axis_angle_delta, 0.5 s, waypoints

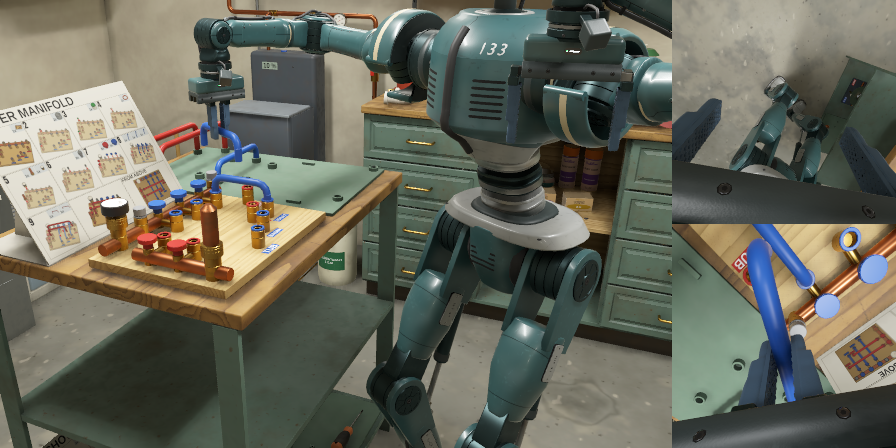R 350 -489 1037, 0 0 -100, 100 1 0, 14. L 270 309 1186, 0 1 -100, 58 -82 0, 110. Base. Camera 968 781 1399, -55 -74 -39, -81 59 0

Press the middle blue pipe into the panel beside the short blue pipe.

right position: 4.7 11.0 -2.7; rotation: 0.02 0.01 1.00 24.6; gripper: 0.7
left position: 0.0 0.0 0.0
base: 0.0 0.0 0.0
